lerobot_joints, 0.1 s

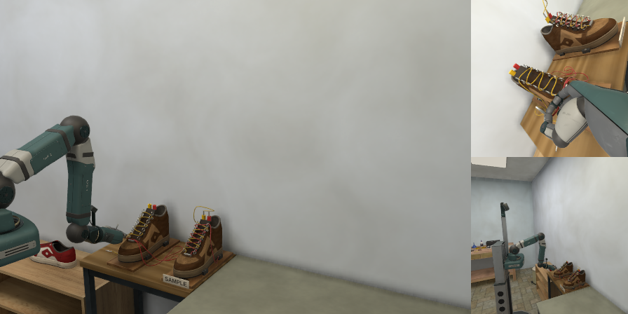R joints -12 63 127 -73 105, 558 134 114, 65 73 -21, 59 -66 -46, 0, tips 18 39 106, 20 52 108, 7 44 65. Torso joints 750. Camera -510 -1370 876, 74 62 -25, 64 -77 0
{"j1.pos": -11.9, "j2.pos": 62.8, "j3.pos": 126.9, "j4.pos": -73.3, "j5.pos": 105.3, "grip.pos": 0, "thumb_x.pos": 17.8, "thumb_y.pos": 38.6, "thumb_z.pos": 106.1, "index_x.pos": 19.5, "index_y.pos": 52.3, "index_z.pos": 108.0, "middle_x.pos": 6.7, "middle_y.pos": 43.8, "middle_z.pos": 65.2, "t1.pos": 749.7}

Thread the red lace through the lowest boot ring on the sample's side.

{"j1.pos": -17.6, "j2.pos": 54.5, "j3.pos": 125.7, "j4.pos": -45.6, "j5.pos": 118.0, "grip.pos": 0, "thumb_x.pos": 18.4, "thumb_y.pos": 41.6, "thumb_z.pos": 104.8, "index_x.pos": 19.9, "index_y.pos": 48.9, "index_z.pos": 106.3, "middle_x.pos": 6.6, "middle_y.pos": 43.8, "middle_z.pos": 65.1, "t1.pos": 749.7}
